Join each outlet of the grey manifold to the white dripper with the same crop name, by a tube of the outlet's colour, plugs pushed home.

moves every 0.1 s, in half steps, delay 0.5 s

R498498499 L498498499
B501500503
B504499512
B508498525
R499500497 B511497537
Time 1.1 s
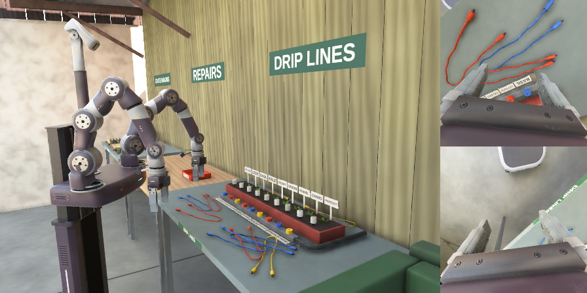C510 R437617565500600500521500598094e403499563 L466628699499600499522501597094e434511680

B515496547
B518496556
B520496563
B521496569
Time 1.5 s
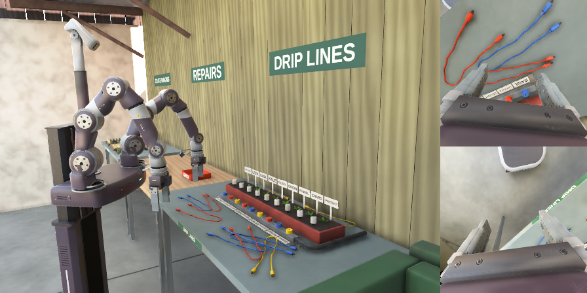C510 R439617566500600500519500598094e405499563 L465627701499600499520501598094e434511681

B523495573
B524495575
B524495575
B523495573
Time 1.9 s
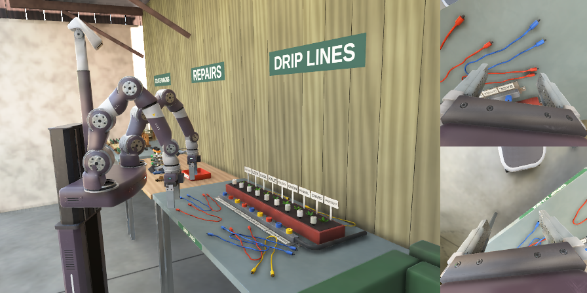C510 R452617575500600500504500600094e417499567 L457627713499600499504501600094e429511687

B521496568
B519496562
B517496554
B514497544
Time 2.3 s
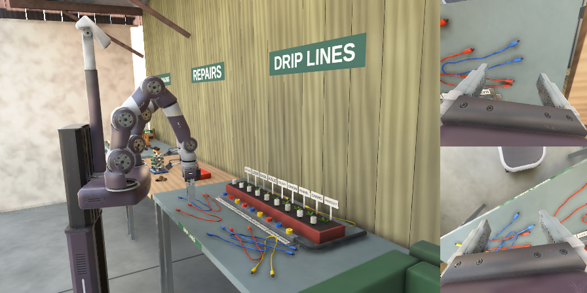C510 R468617592500600500481500598094e435499576 L441627727499600499482501598094e420511696

B510498533
B506498522
B503499510
hold
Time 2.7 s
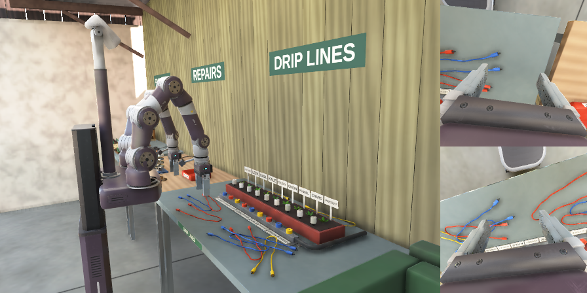C510 R478617610500600500461500592094e450499588 L425628737500600499462501593094e410511702

hold
hold
hold
R499498502503508506460
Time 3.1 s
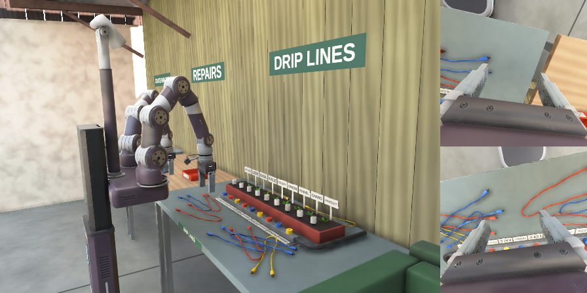C510 R482617619500600500453500588094e456499595 L417628740500600499454501589094e404511705

R498498508505518512460
R497500521506524517460
R496502535507528520482
R496506548507530520500
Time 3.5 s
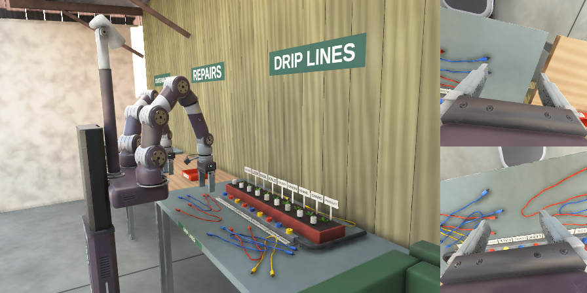C510 R482617619500600500453500588094e457499596 L417628740500600499454501589094e404511705

R493512561509530521500
R493516572509530521500
R493518581509528521500
R492520590509530521500
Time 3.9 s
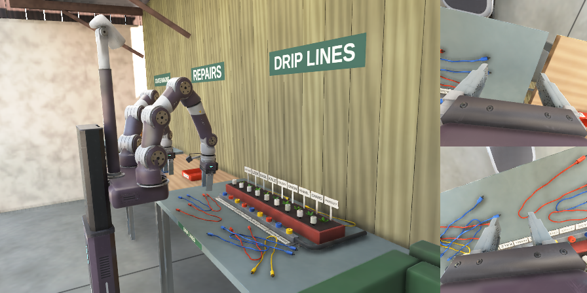C510 R481617623490599504467493594047e459500596 L417628740500600499454501589094e404511705

R493522597510530519500
R493524602510528519500
R492526603510528519500
R493528604510530519500
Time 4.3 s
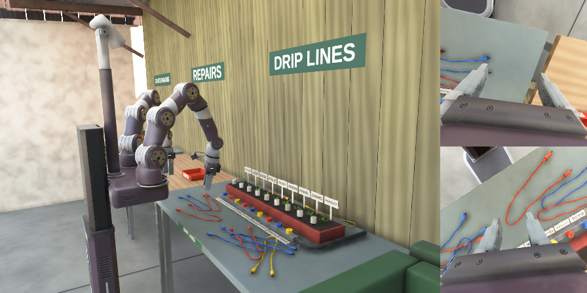C510 R480620637476596513491485598047e466506603 L417628740500600499454501589094e404511705

R494528603510530519500
R494528603510528519500
R492530603510528519500
R494532603511528518500
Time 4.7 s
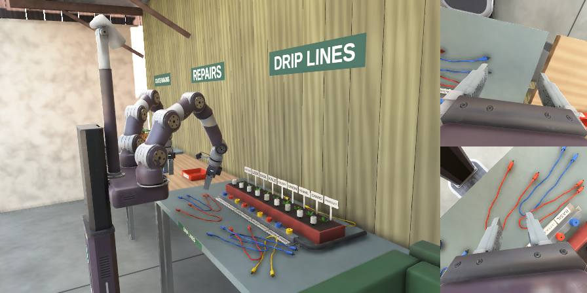C510 R478626660465591524515480597047e471516614 L417628740500600499454501589094e404511705

R495532601508528518500
R495532601510530519500
R494534598510532519500
R495534589510532519500
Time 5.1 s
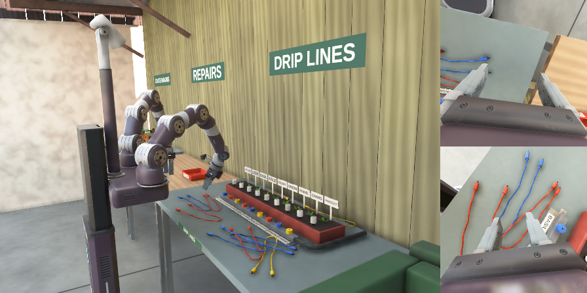C510 R477632683459583537539480590047e474530625 L417628740500600499454501589094e404511705

R497532581510532519500
R498530572510532519500
R497530561510530519500
R498528547510530519500
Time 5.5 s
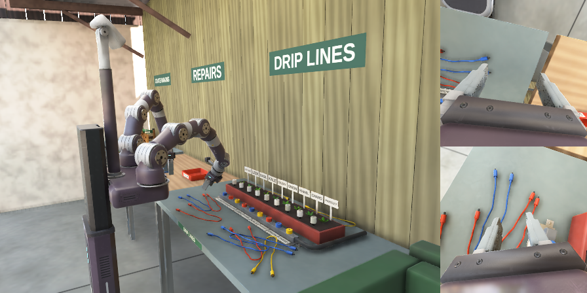C510 R476640706456575550560483578047e474547634 L417628740500600499454501589094e404511704

R501524535510530519500
R502520520507526516500
R500514507505520512500
R499508502503512506500
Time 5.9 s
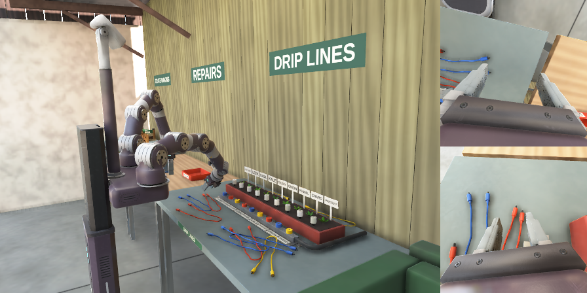C510 R475648724458565564578490562047e473565639 L417628740500600499454501589094e404511704

hold
R499498497
hold
hold
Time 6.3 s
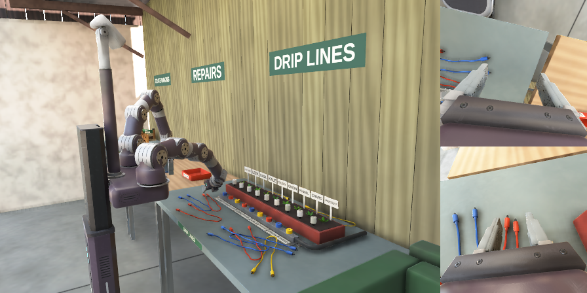C510 R475653731464556574589499545047e471577640 L417628740500600499454501589094e404511704

hold
R498496496
R497494494
hold
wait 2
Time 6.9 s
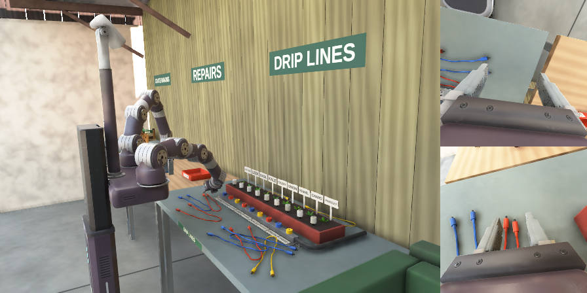C510 R475654731465555576591500541047e470578640 L417628740500600499454501589094e404511704

R500502500500500500474
R499506502
R498508503500498500500
R500510504
R501514503
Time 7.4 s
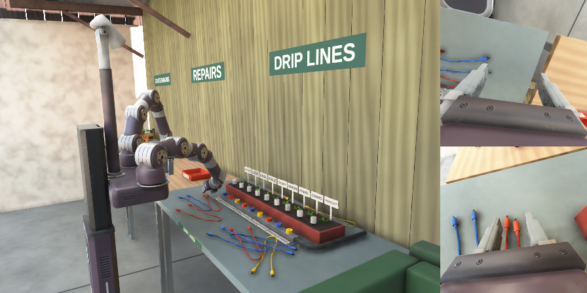C510 R475653730465555576591500541047e470577640 L417628740500600499454501589094e404511704

R501516503
R498518499
R499514497
R499512495
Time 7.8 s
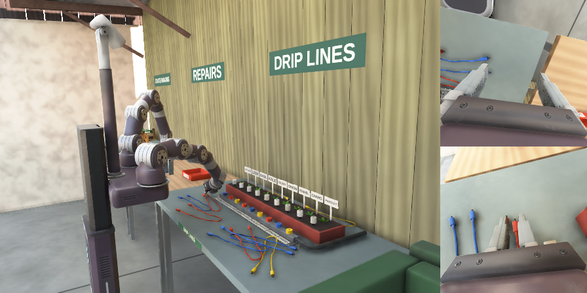C510 R475655731465555576591500542021e470580640 L417628740500600499454501589094e404511704

R496508495500500500480
hold
R497502498
hold
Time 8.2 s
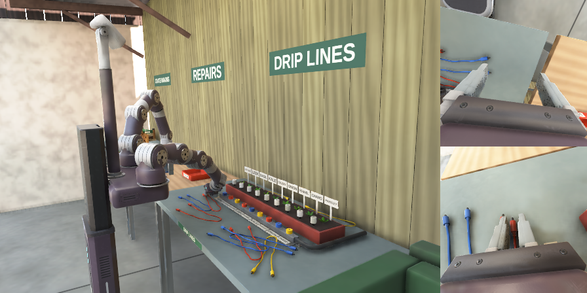C510 R475658733464555576591500542021e469586639 L417628740500600499454501589094e404511704

hold
hold
R498488496495494493500
R499472495488488484500
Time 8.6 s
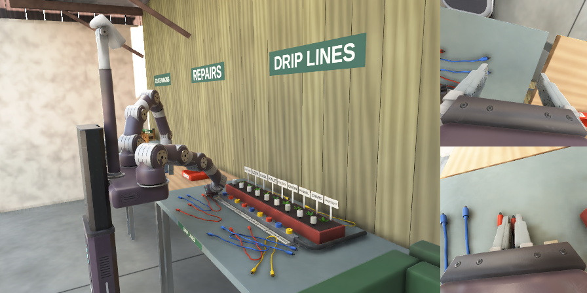C510 R476660732465554576591500542011e469588639 L417628740500600499454501589094e404511705

R502458492485486478500
R504456484482484476500
R510456478481484473500
R514458476481484473500
R516462472481484473500
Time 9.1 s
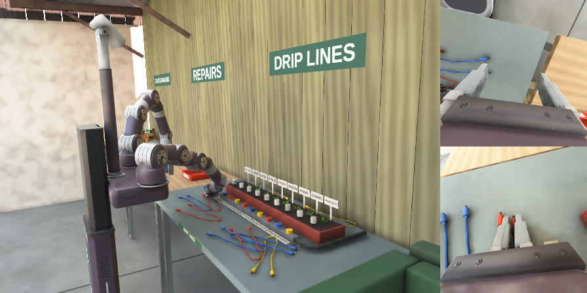C510 R475659732464556575590498544011e469587639 L417628740500600499454501589094e404511705

R519466467481484473500
R523468465481484473500
R525472464481482473500
R527476460481484473500
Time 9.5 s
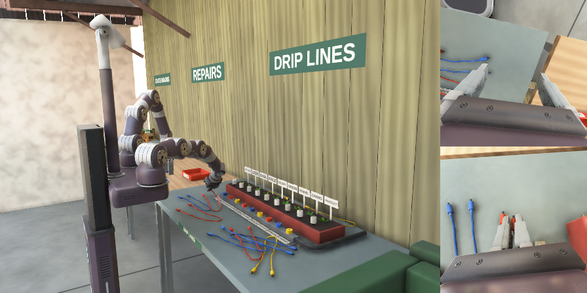C510 R477651730468571563583488555011e469571642 L417628740500600499454501589094e404511704

R528478459479484472500
R529480457478484474500
R531484458481484473500
R534486457481484473500
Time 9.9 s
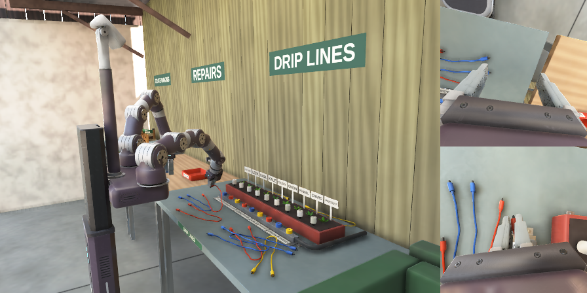C510 R481643724478584549573481566011e468559642 L417628740500600499454501589094e404511704

R532490456481484473500
R531492458481484473500
R530496460479484472500
R529496461479484472500
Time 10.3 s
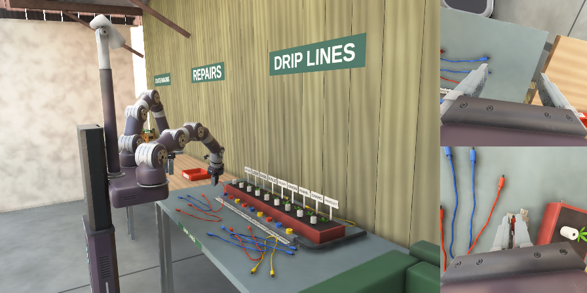C510 R488639716490593534559478578011e467551642 L417628740500600499454501589094e404511704

R529500461481484473500
R529504466481484473500
R528506468481484473500
R524510470482484471500
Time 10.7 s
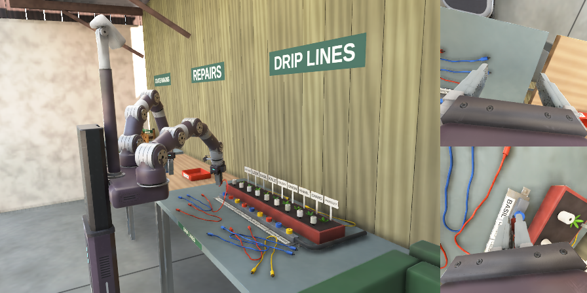C510 R495637708506598521544478587011e465546641 L417628740500600499454501589094e404511704

R521510475482484471500
R518514480481484473500
R515516486483484474500
R511514493485486478500
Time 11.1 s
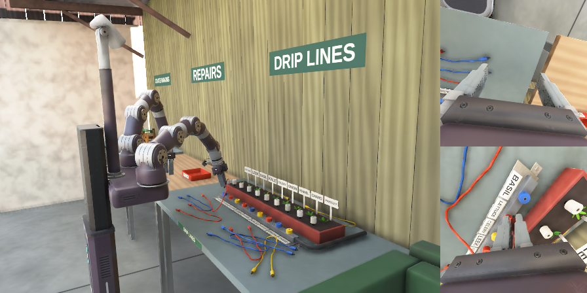C510 R501638700524597509529484594011e463545642 L417628740500600499454501589094e404511704

R506510494489490482500
R502504497494496490500
R500500496
hold
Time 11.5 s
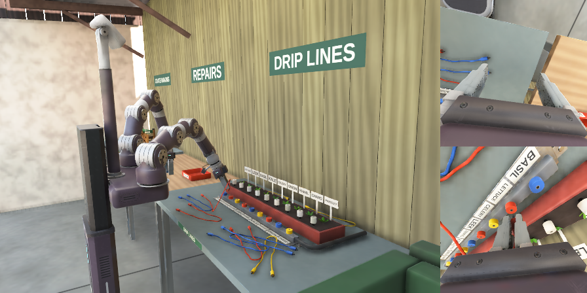C510 R506641696543590500514493599011e461548643 L417628740500600499454501589094e404511704

hold
hold
hold
hold
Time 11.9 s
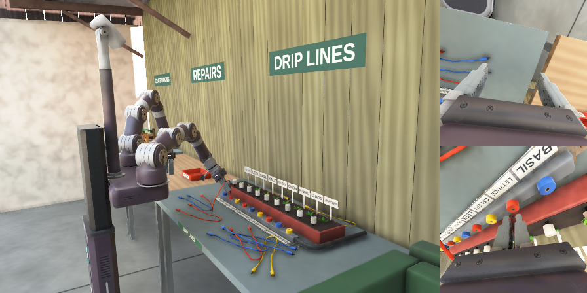C510 R508643695554584497506500600011e458552645 L417628740500600499454501589094e404511704

hold
R501508498
R500518500498500499500
R500516500
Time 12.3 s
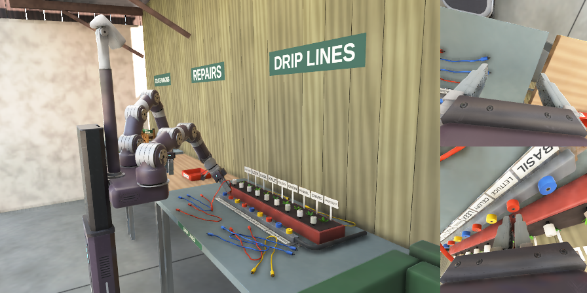C510 R508643695555584497506500600011e458552645 L417628740500600499454501589094e404511704

R499510497
R498506496
R498506496
R500510496499498502500
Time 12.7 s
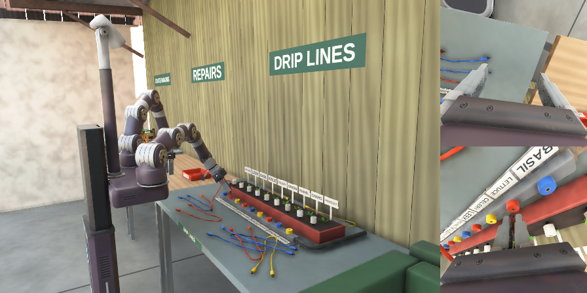C510 R508644695554584496506500600011e458553646 L417628740500600499454501589094e404511704

R500514496501498503500
R499512495501500503500
hold
hold
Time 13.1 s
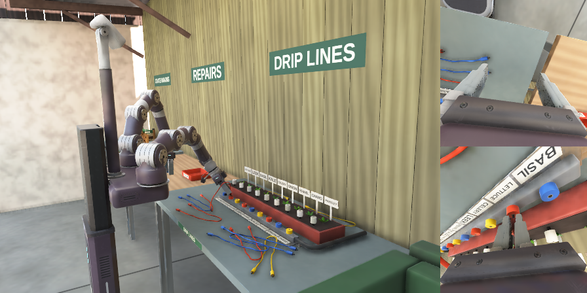C510 R508647695555584496506501600011e458557646 L417628740500600499454501589094e404511704

R500520493500500504500
R499530490500500507500
R500536488
R500534488499500506500
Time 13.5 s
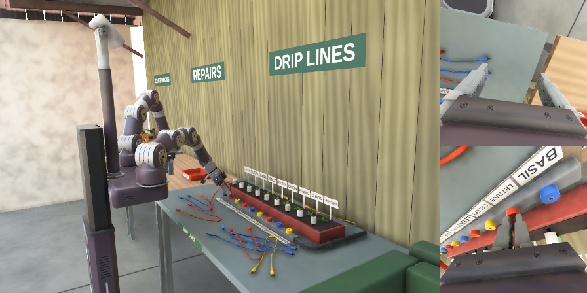C510 R508648695555584497506500600011e458558646 L417627740500600499454501589094e404511705

R498536487498500508500
hold
hold
hold
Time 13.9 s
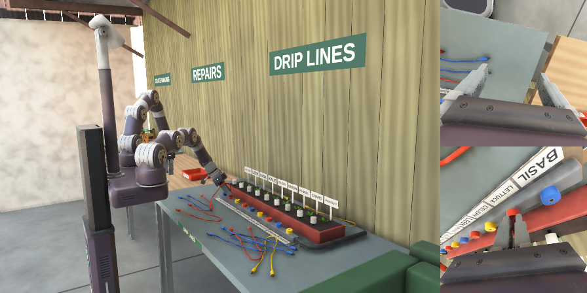C510 R508650695554584497505500600012e459559646 L417627740500600499454501589094e404511705

R500516493498502503500
R499504495497502501500
R499498497498500499500
R499494497
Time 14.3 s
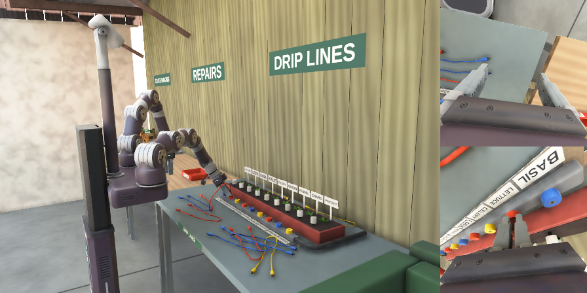C510 R508650695554584497505500600011e459559646 L416627740500600499454501589094e404511705

R499496497
R499498497500500500521
hold
hold
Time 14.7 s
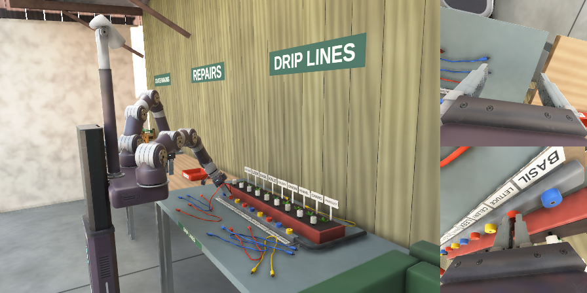C510 R508650695554584496506501600011e459559646 L417628740500600499454501589094e404511705

hold
R488480498505504507500
R473460498511510518500
R463450500516514525500
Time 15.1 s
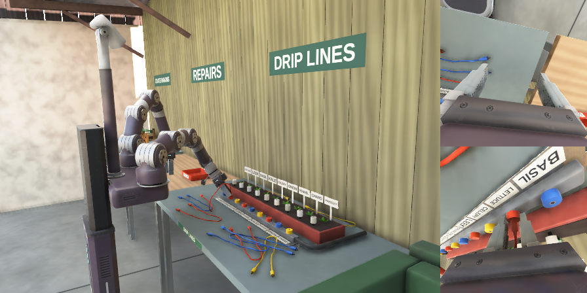C510 R508650695554584496506501600032e459559646 L417627740500600499454501589094e404511704

R457452498518514529500
R451458497517514531500
R449466496516516532500
R446474497516516532500
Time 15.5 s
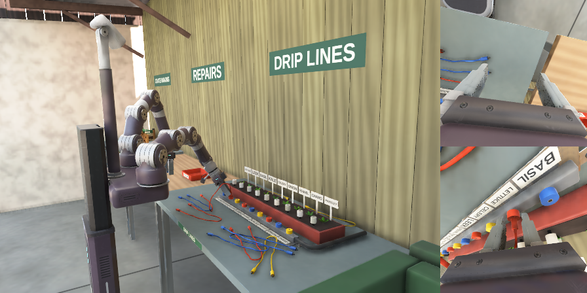C510 R507648696551586497508499600032e459557646 L417628740500600499454501589094e404511704

R443480495517516531515
R441488494517516531500
R441494494518514533500
R439500493518514533500
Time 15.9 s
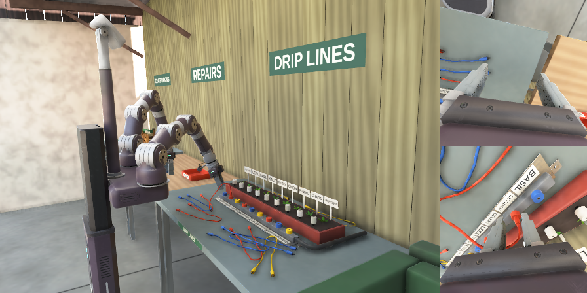C510 R497638696532595504520489597032e459543642 L417628740500600499454501589094e404511704

R439506493516514532500
R442510492517514531500
R444514493519516532500
R445518492519516532500
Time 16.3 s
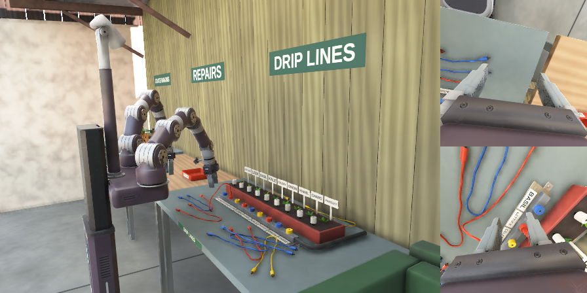C510 R485635695510598514535483592047e459534638 L417628740500600499454501589094e404511704

R447520493519514532500
R451522493519514532500e513522498
R456524493519516532500e515528502
R458528492519516532500
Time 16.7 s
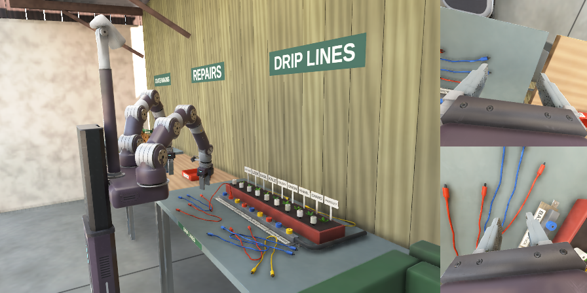C510 R472637694490596526549481585047e460530636 L417628740500600499454501589094e404511705

R463528493519516532500
R469526494519516532500
R473528494520516530500
R480526495520514530500
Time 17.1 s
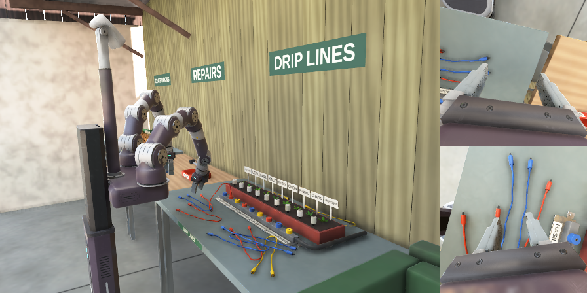C510 R462642693473587541562484577047e461533634 L417627740500600499454501589094e404511705

R485524494518514529500
R490520494514512524500
R496514495511510518500
R499506497507506511500
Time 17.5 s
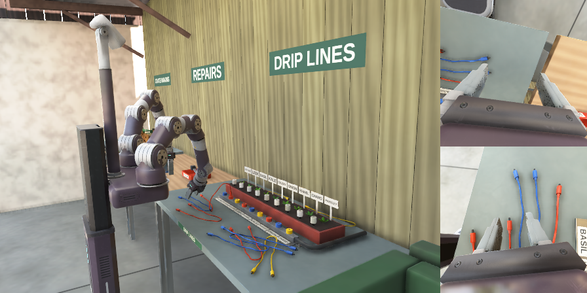C510 R454649692460573555574491567047e465542634 L417628740500600499454501589094e404511705

hold
hold
R499506497500498500478
R499512497
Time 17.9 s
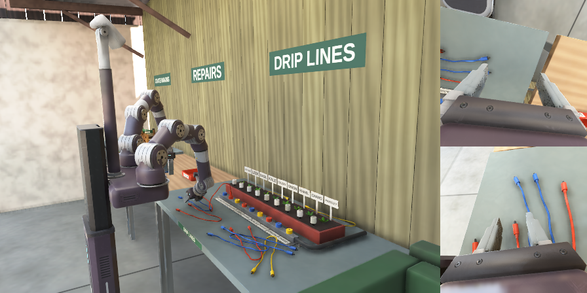C510 R451654691453557567581499558047e468554634 L417628740500600499454501589094e404511705

R499516497500498500500
R499520497501496498500
R499518497
R499514497500498500500
